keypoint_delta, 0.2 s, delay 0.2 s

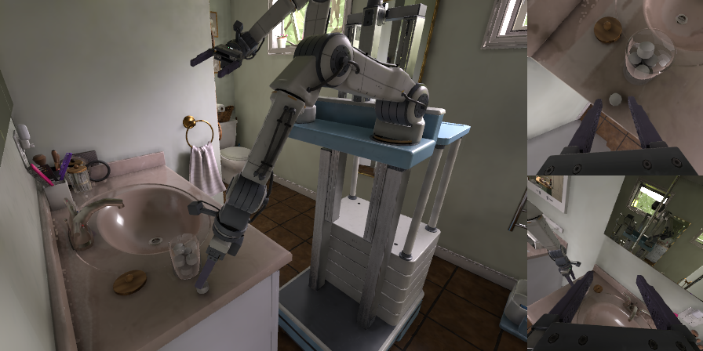R -161 10 801, -42 30 -86, -89 -33 32, 80. L -138 447 458, -43 90 6, 15 0 99, 48. Camera 1382, 0 40 92, 100 0 0

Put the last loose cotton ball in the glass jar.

R500500500 L489538502499500499500500499
